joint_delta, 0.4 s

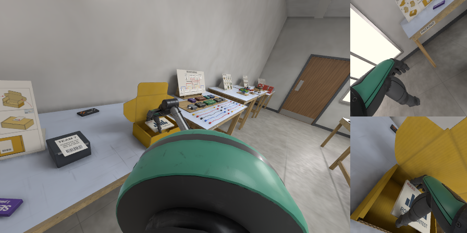R joints -15 43 66 98 44 -76 -11, 295 -728 867, -5 -19 -98, 84 -53 6, 96, tips 15 -13 123, 21 107 124, 4 104 125, -13 104 122, -28 99 105. L joints -18 34 70 123 89 -100 -41, 288 475 908, 8 -4 -100, -86 50 -8, 83, tips 14 2 124, 21 -96 125, 4 -96 125, -12 -96 121, -28 -97 106. Torso joints 187. Base. Head -78 23. Camera 109 -91 1264, 11 -90 -43, -96 -20 19

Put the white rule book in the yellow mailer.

R508468443458477568487492t500522504i500486503m500495500r500499500l500501499 Lt500500500i500500500m500500500r500500500l500500500 B500500500
